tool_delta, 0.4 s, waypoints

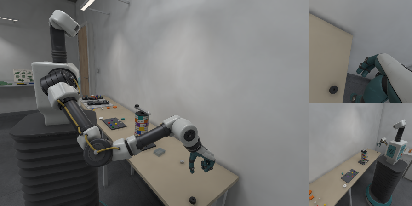R 218 423 536, 0 100 0, 95 0 33, 46, tips 15 17 124, 24 77 125, 6 77 125, -10 41 66, -21 39 59. Base. Camera 609, 2 26 97, 100 -7 0

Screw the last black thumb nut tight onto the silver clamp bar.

R509506631500499485499t500501500i500500500m500500500r500500500l500500499 B500500500
